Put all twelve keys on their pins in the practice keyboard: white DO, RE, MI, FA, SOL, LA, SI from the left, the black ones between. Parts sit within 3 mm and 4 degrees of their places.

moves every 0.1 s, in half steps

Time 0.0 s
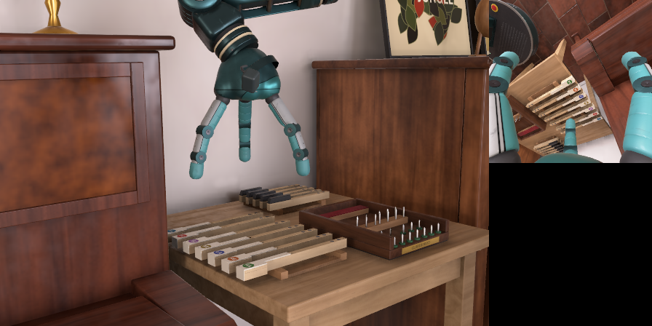C510 R500533449500600500411500545148t500416653i573542653m427542653e547457463

Rt500501500i499499500m501499500
Rt500504500i494496501m506496501
Rt500523506i480488505m520488505
Rt500530507i480488505m520488505
Rt500530505i480488503m520488503
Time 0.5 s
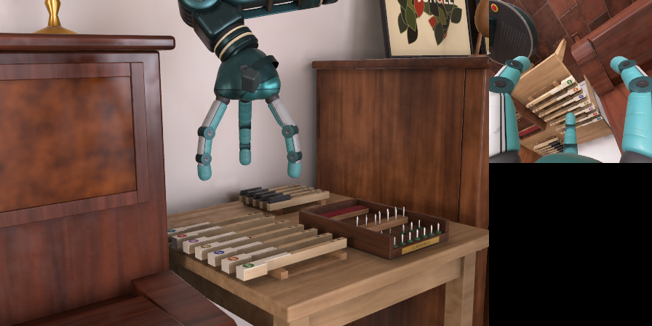C510 R500533449500600500411500545114t500436658i557533657m443533657e547457463

Rt500530501i483490501m517490501
Rt500525498i487492499m513492499
Rt500520497i490494498m510494498
Rt500515495i492495497m508495497
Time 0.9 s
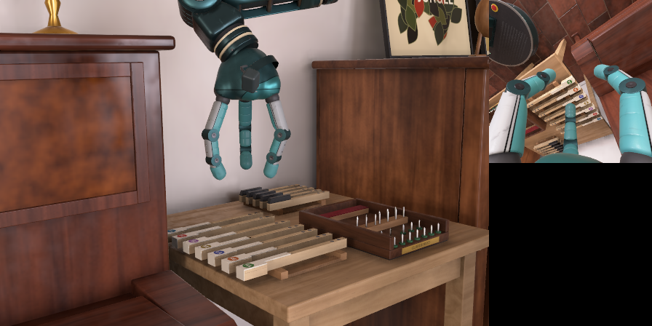C510 R500533449500600500411500545065t500469658i539523657m461523657e547457463

Rt500511495i493496497m507496497
Ri493496497m507496497
hold
hold
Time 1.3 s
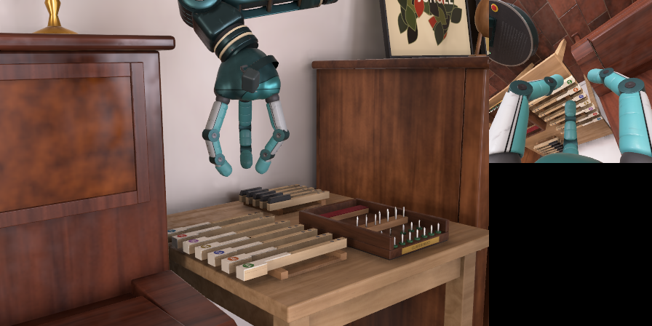C510 R500533449500600500411500545045t500480653i531518653m469518653e547457463

R477518494486496514500
R456538488470490528500
R468554489452476531500
R492560494439458531500
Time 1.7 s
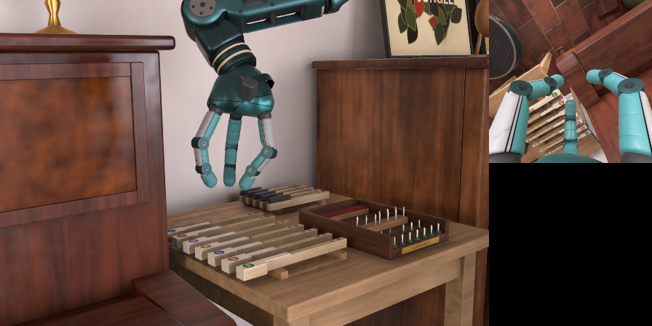C510 R493540446485597480408494538043t500480653i530517653m470517653e547459467

R512558497434446537500
R525552497438442543500
R525534497455458533500
R514514498481480518500
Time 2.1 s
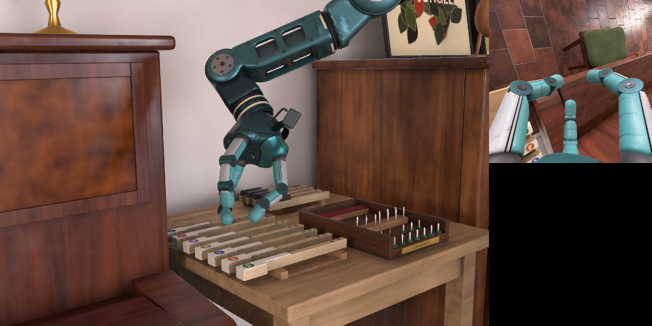C510 R497550444477574437403477508043t500480653i530517653m470517653e550470477

hold
hold
hold
hold
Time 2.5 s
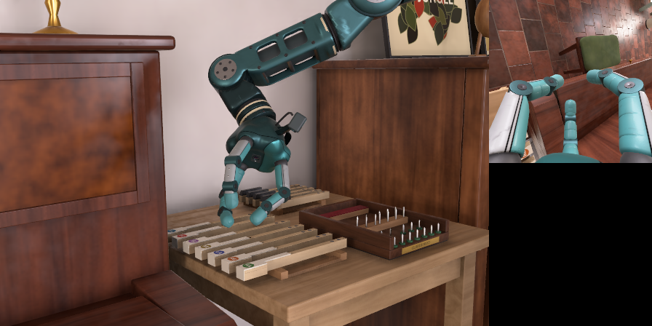C510 R497550444477572435404474506043t500480653i530517653m470517653e550470478

hold
R500500500
R498500499500496503500
R498504496501492506500
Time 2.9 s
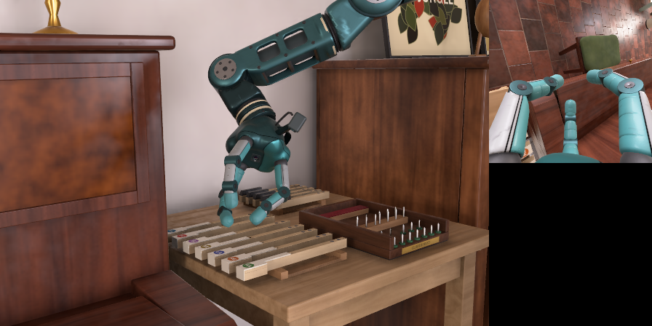C510 R497550444477572435404474505043t500480653i530517653m470517653e550470478

R497506495500490510500
R497508495500486513500
R495508493499482517500
R497510490499478520500
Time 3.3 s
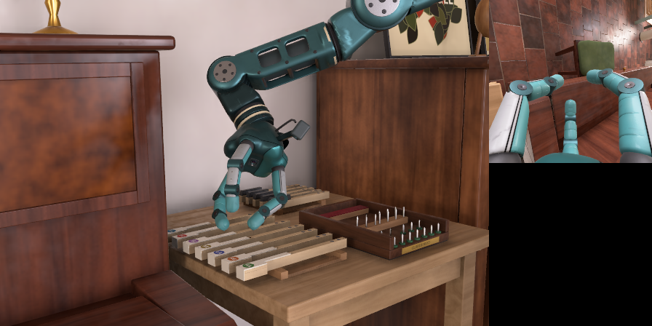C510 R497551443477570432406465495043t500480653i530517653m470517653e552476477

R497510490503474522500e512526489
R499510489501472524500e517536488
R503512487502468527500e522542489
R506512489503466528500e524544489
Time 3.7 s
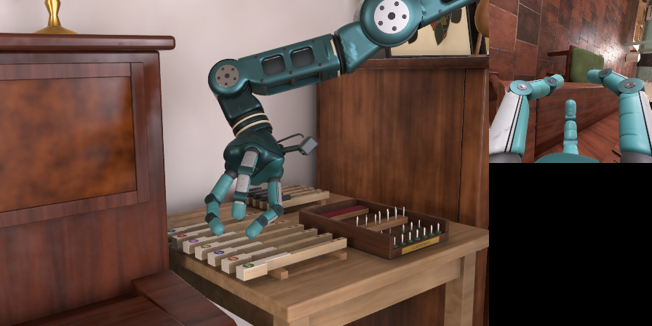C510 R497554440480567429417449476043t500480653i530517653m470517653e555482474

R510512490505462529500e528548487
R514512488506460531500
R520512491506458531500
R525512494506456531500
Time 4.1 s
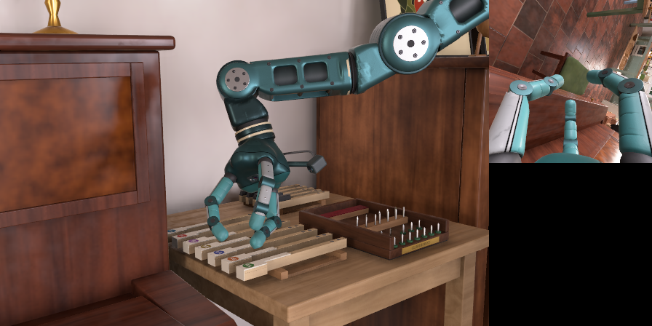C510 R500556438487567427445434449043t500480653i530517653m470517653e564496471

R531510497508452532500
R537508499511452532500
R542508502513452531500
R543506507515452530500
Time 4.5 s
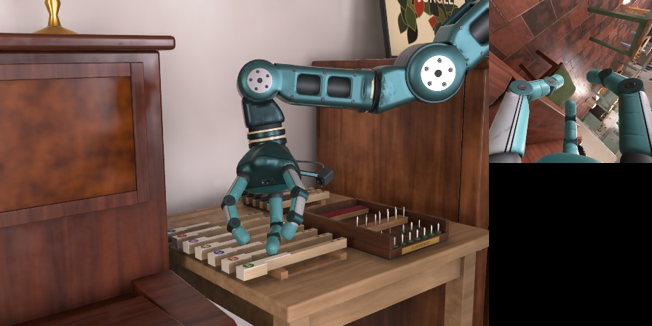C510 R507558438496571430478431431043t500480653i530517653m470517653e572504469

R548504510517452527500
R552500516518454525500
R555496521518454525500
R557494525520456523500
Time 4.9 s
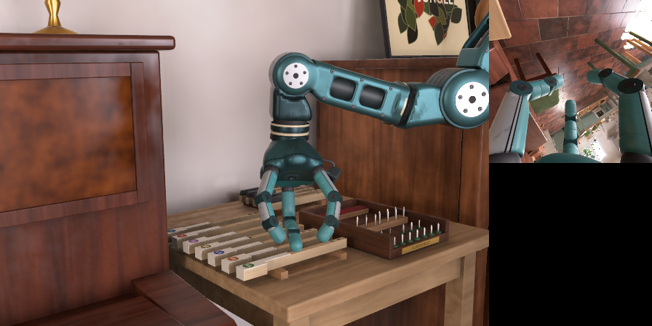C510 R519558441505580441517441421043t500480653i530517653m470517653e584514467

R560490527522458520500
R560486530523460519500
R558484533523462519500
R558482536523464516500
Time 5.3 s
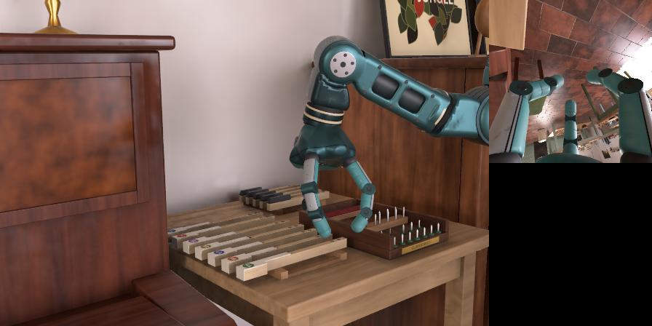C510 R532556448507590458548460422043t500480653i530517653m470517653e597521466

R557478538523468513500
R557476538523472513500
R555476536523474510500
R553476537521476509500
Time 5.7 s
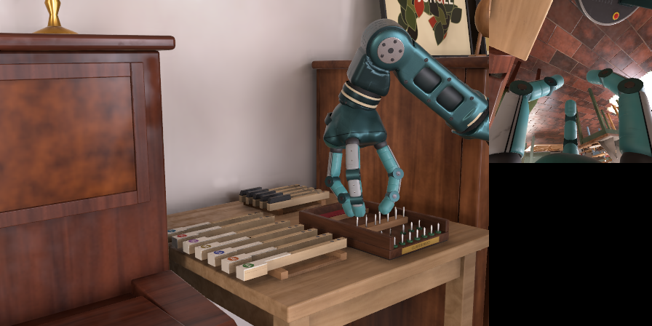C510 R544551456506597476567478429043t500480653i530517653m470517653e609525467

R550474537521478509500
R547474535519482508500
R540476530516486505500
R537478527515488504500
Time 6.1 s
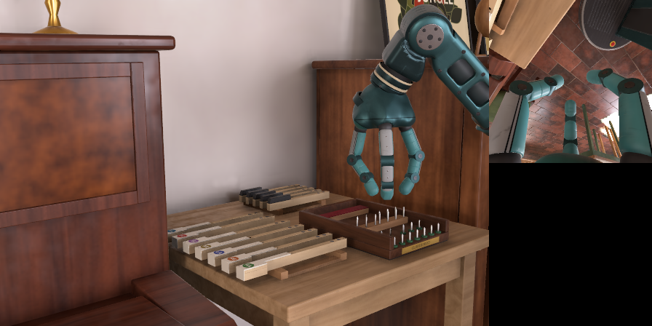C510 R554546463502600491577492437043t500480653i530517653m470517653e618527468

R531482525513488503500
R525484520510490503500
R520488516508494503500
R515490510504496501500
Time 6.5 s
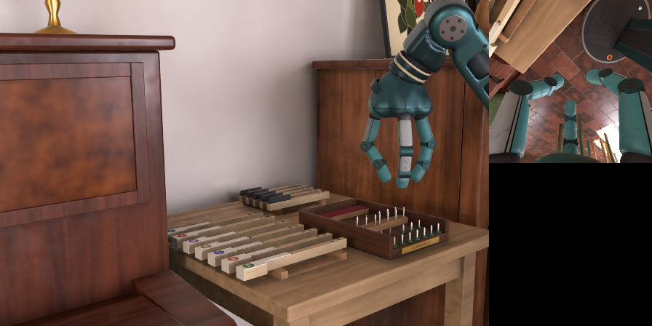C510 R560542468500600499581499442043t500480653i530517653m470517653e623528469

R508494506503498500500
hold
hold
hold
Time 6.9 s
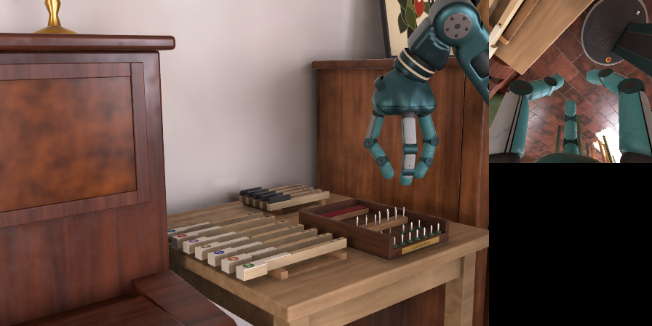C510 R561541469500600500582500443043t500480653i530517653m470517653e624528469

B500500503
B501500511
B502500524
R500500497 B502500537
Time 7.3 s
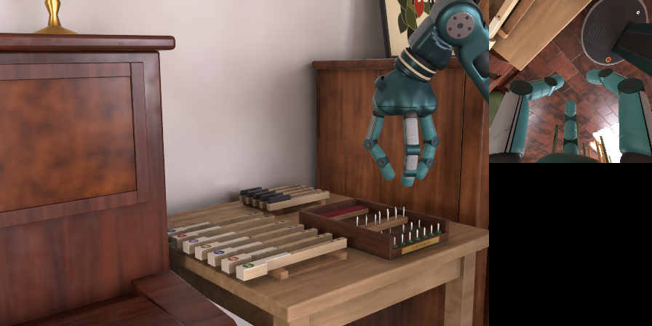C510 R561541465500600500584500446043t500480653i530517653m470517653e623528469

B503500549
B504500559
B504500567
B504500572
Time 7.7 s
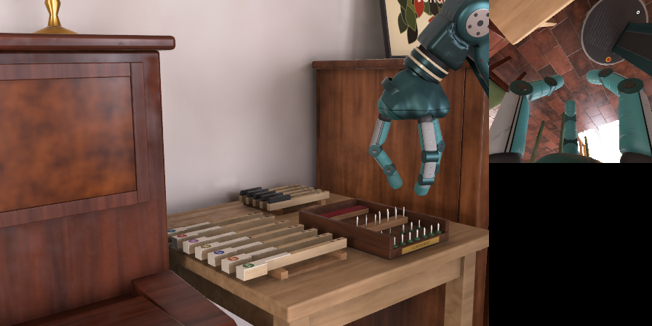C510 R560541449500600500593500462043t500480653i530517653m470517653e621528465

B505500576
B506500578
B505500578
B505500575
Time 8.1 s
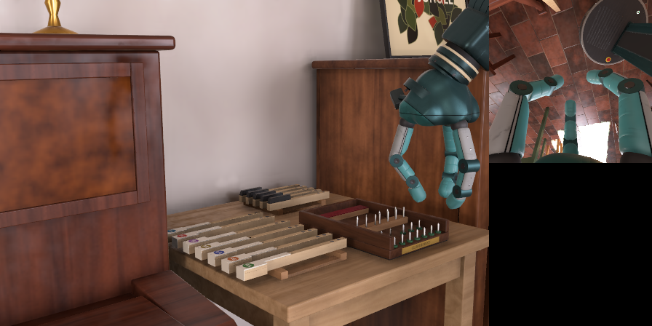C510 R563541430500600500599500485043t500480653i530517653m470517653e619528459

B505500570
B504500563
B503500554
B503500543
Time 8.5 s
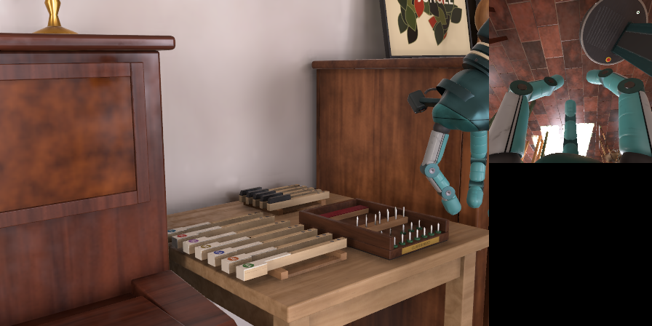C510 R569541415500600500600500504043t500480653i530517653m470517653e618528453

B502500531
B501500519
R499500502 B501500505
B503500493
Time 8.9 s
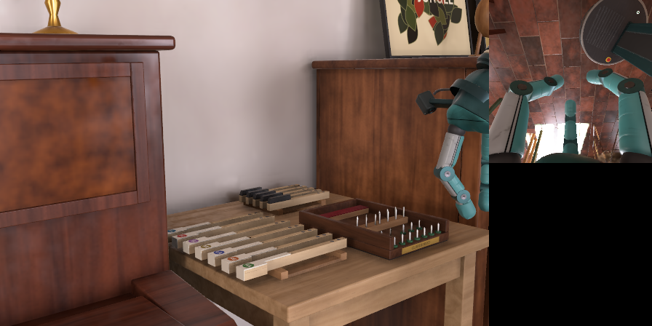C510 R570541413500600500600500507043t500480653i530517653m470517653e618528452

B507500480
B511500468
R496502502 B516499458
B519499448
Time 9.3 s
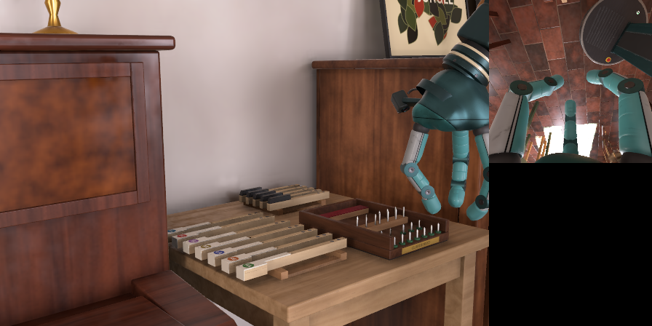C510 R560541420500600500600500496043t500480653i530517653m470517653e613528454

B522499441
B525499434
B527498428
B529498422
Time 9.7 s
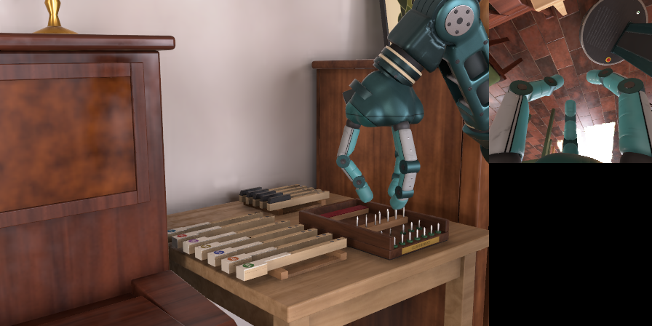C510 R542541436500600500597500476043t500480653i530517653m470517653e602528459

B530498421
B530498421
R499500502 B528498422
B527498425
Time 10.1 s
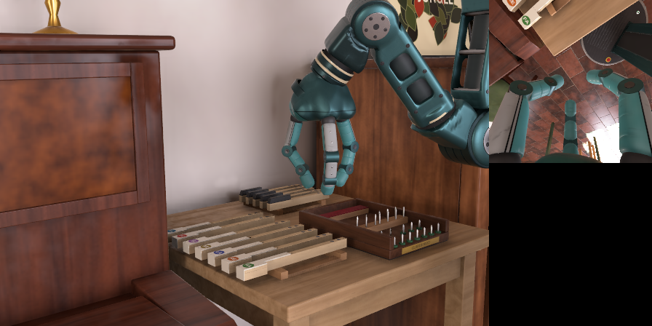C510 R526542459500600500589500454043t500480653i530517653m470517653e590528467

B526498430
B524498438
B521499445
B517499455
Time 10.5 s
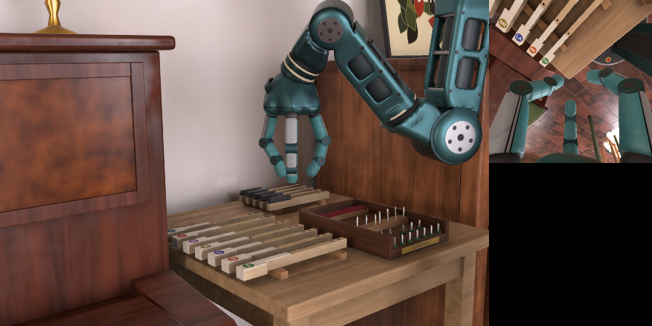C510 R518542479500600500579500439043t500480653i530517653m470517653e581528476

B513499465
B509499475
R502498497 B504499487
B501499493
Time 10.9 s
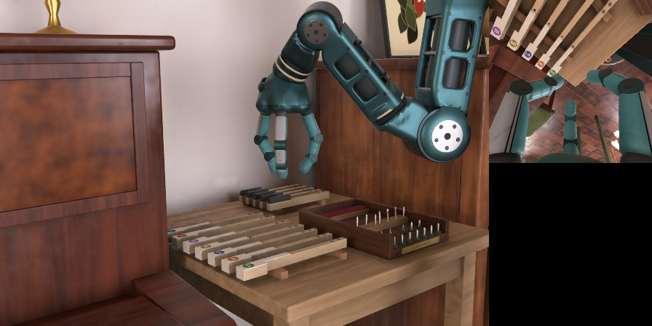C510 R516541486500600500575500434043t500480653i530517653m470517653e578528480

B500499490
R501500498 B500499479
B499499468
B500499457
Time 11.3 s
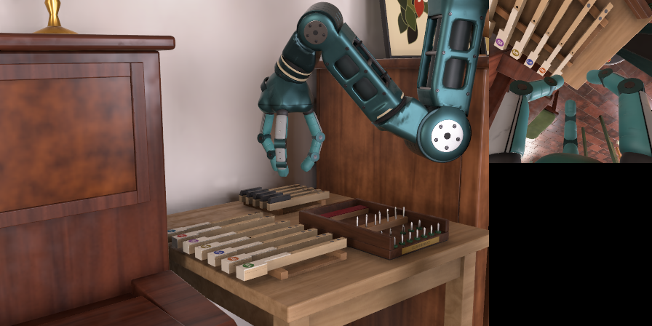C510 R517541492500600500571500429043t500480653i530517653m470517653e579528481

R500500503 B500499448
B500499441
B500499435
B500499429
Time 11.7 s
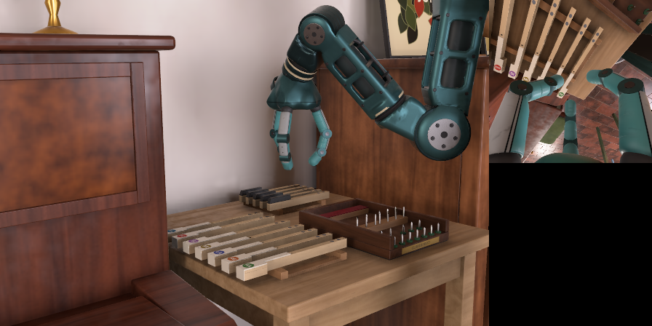C510 R522541507500600500557500418043t500480653i530517653m470517653e581528485

B499499424
R502500501 B499499420
B500499419
B500499418
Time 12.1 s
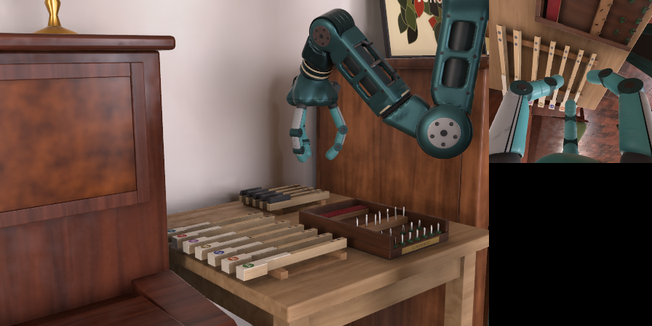C510 R534541525500600500536500407043t500480653i530517653m470517653e585528490

B499499419
B499499422
B499499425
B499499430
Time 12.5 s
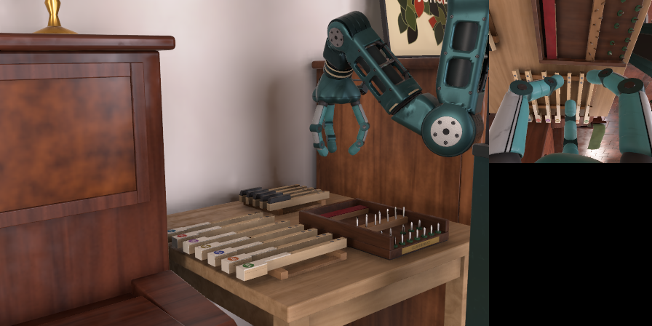C510 R548541539500600500514500401043t500480653i530517653m470517653e590528493

B499499437
B500499445
B499499454
R497500500 B499499463
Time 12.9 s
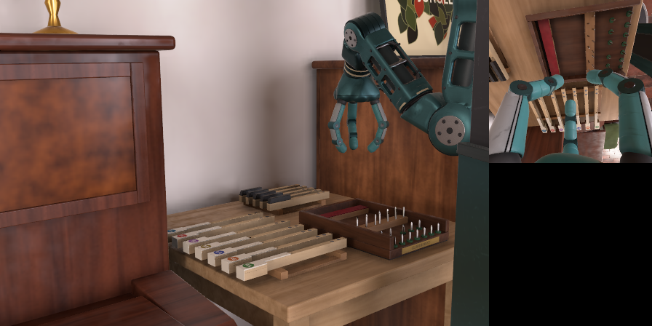C510 R559542547500600500498500400043t500480653i530517653m470517653e594528495

B499499472
B500499482
R498500499 B499499493
hold
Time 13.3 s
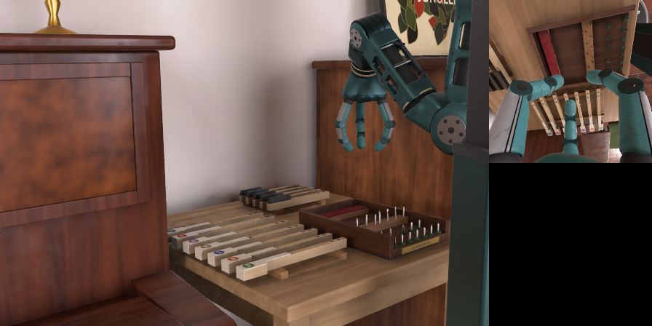C510 R563541549500600500494500400043t500480653i530517653m470517653e596528496

hold
hold
hold
hold
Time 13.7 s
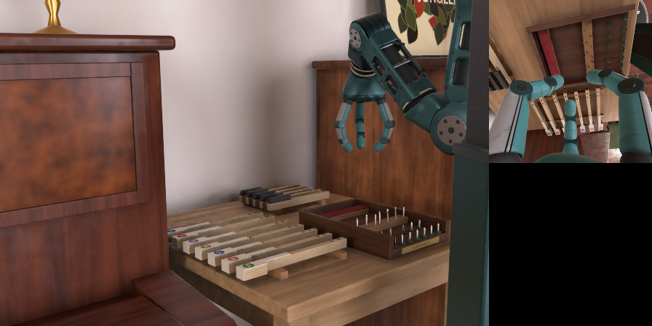C510 R562541549500600500494500400043t500480653i530517653m470517653e596528496

R486506502498494499500 B500500500
R469516501498486499500
R443528501497476498500
R422540499497468495500
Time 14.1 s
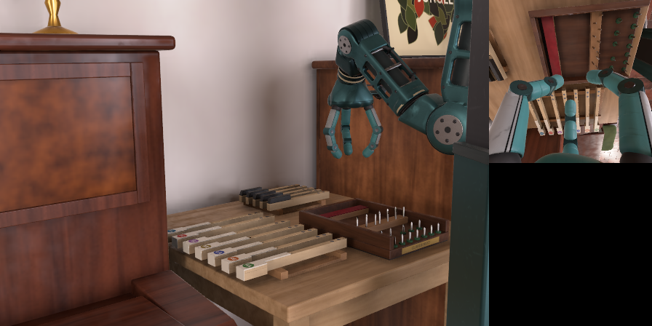C510 R554546549502600498506498400043t500480653i530517653m470517653e594528497

R409546499497464495500
R404548498497464498500
R402548498500466500500
R402548498500466503500
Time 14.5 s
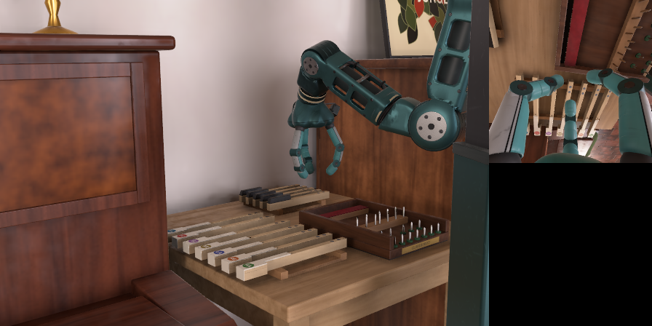C510 R533556549506600498532496405043t500480653i530517653m470517653e586526500

R403548497500468503500
R403548497502470504500
R404548498502472507500
R407546498501474508500
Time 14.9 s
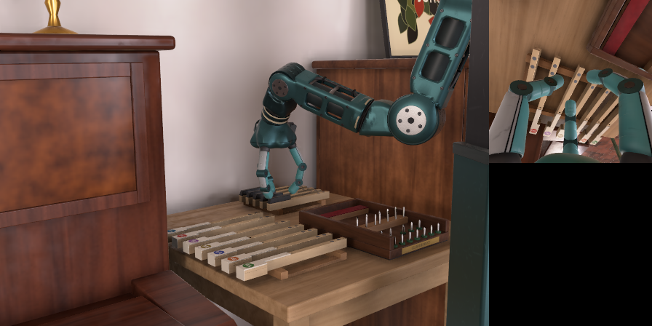C510 R513567549504600499552497414043t500480653i530517653m470517653e577524503

R423546497501478508500
R440544498502484507500
R466534498501492506500
R486522499
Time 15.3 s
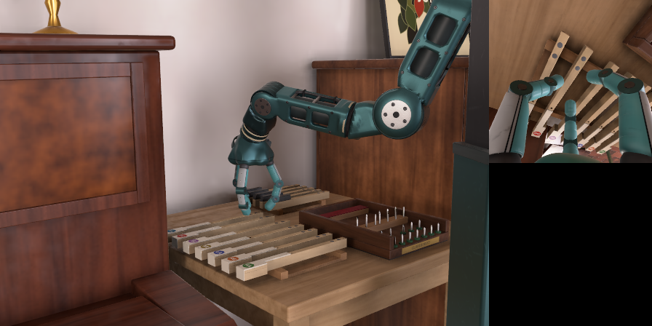C510 R502575549501600500560499420043t500480653i530517653m470517653e571521505

R497510500500498503500
hold
hold
hold
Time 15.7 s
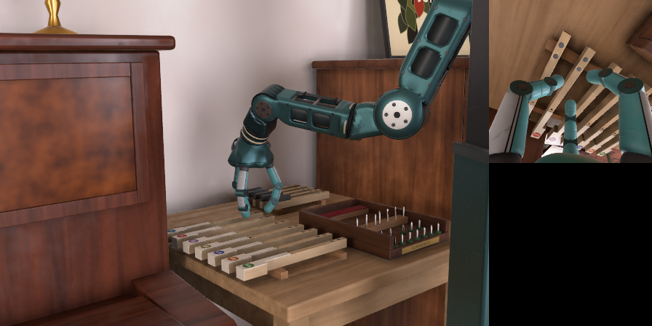C510 R502576549500600500561500420043t500480653i530517653m470517653e571521505

R500514500
R501526498
R501528498
R500522500502500501500
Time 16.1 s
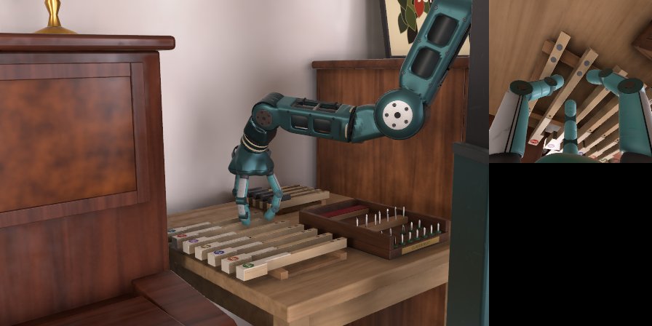C510 R502580549500600500560500420043t500480653i530517653m470517653e571521505

R500518500
R500514500
hold
hold
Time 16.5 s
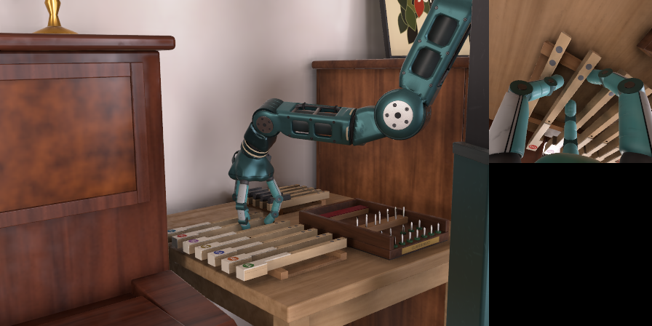C510 R502583549500600500560500420043t500480653i530517653m470517653e571521505

hold
Rt500505501i495497500m505497500
hold
Rt500506500i495497500m505497500
Rt500508498i497498500
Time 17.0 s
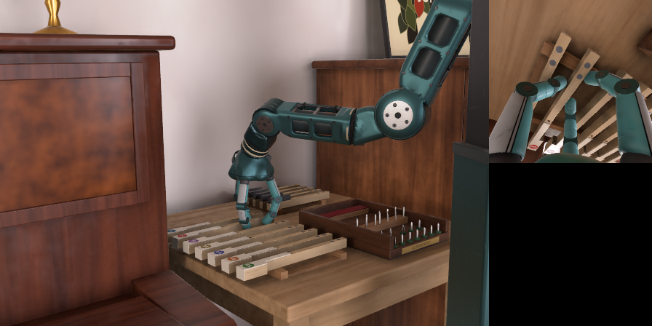C510 R502583549500600500560500420033t500485653i526515653m474515653e571521505

Rt500509498m502499500
Rt500509498m502499500
Rt500509497i497499499m504498499
Rt500511495i496498499m506497498
Rt500513493i495497498m507496497
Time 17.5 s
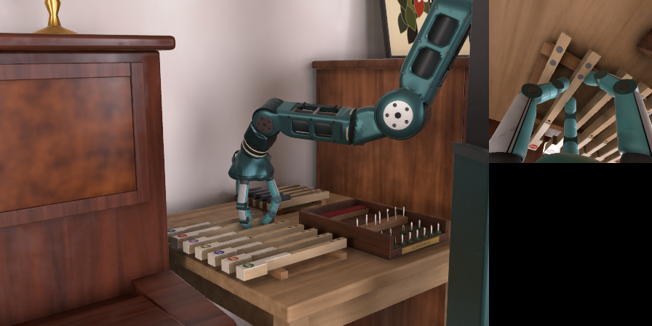C510 R502583549500600500560500420029t500490653i525514653m475514653e571521505

Rt500514492i494496498m508495497
Rt500514492i493496497
hold
R500498500
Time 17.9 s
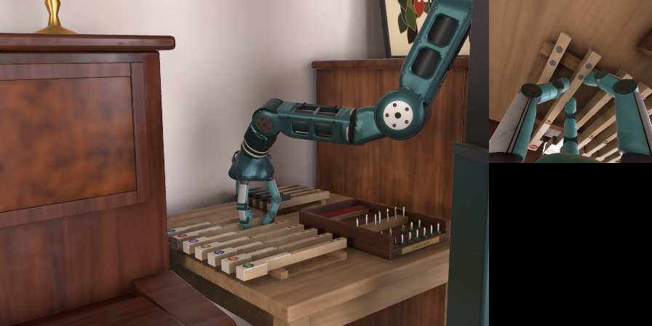C510 R502583549500600500560500420028t500490653i525514652m475514653e571521505

R500488500
R500474500
R503454500499504502500
R506440499496512502500
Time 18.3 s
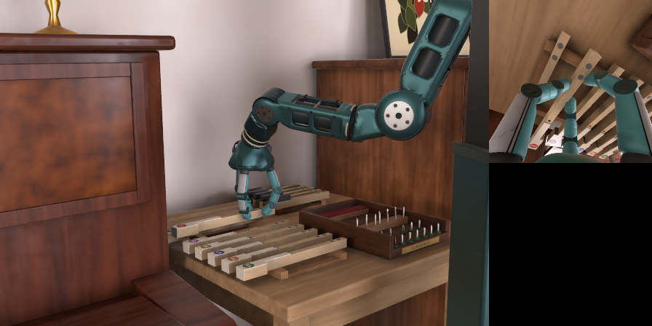C510 R502576549499600500559501419028t500490653i525514652m475514653e572522505

R511444499491532505500
R518454499484554510500
R524468499479574517500
R525476497478588524500
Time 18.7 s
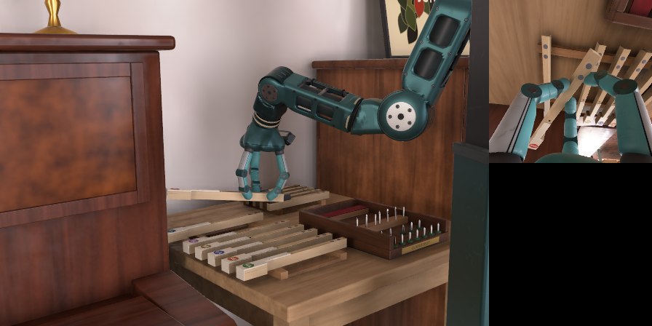C510 R506567548486599491519494402028t500490653i525514652m475514653e573522505

R524482499479596527500
R521484499480596528500
R520488498482596529500
R521490496484596533500
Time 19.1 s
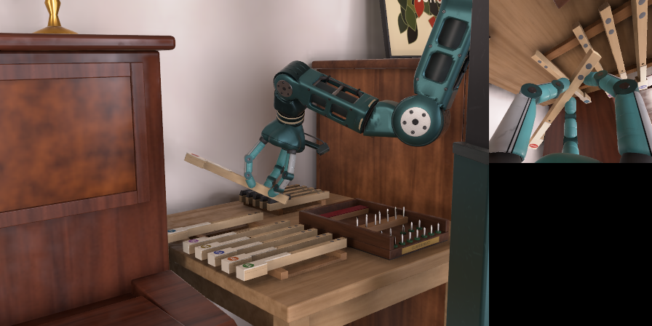C510 R510563548460591498453478414028t500490653i525514652m475514653e579524503

R521492496485596534500
R522494495485594534500
R525496494487594536500
R525498494488592534500
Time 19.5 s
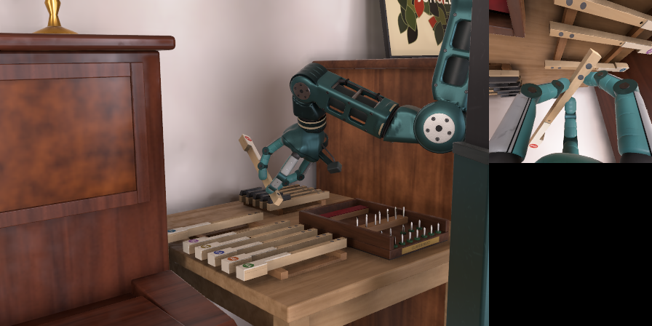C510 R515562547444579526418454465028t500490653i525514652m475514653e587527497

R524500496491592534500
R522500497491590534500
R522498497491588534500
R522498497488588534500
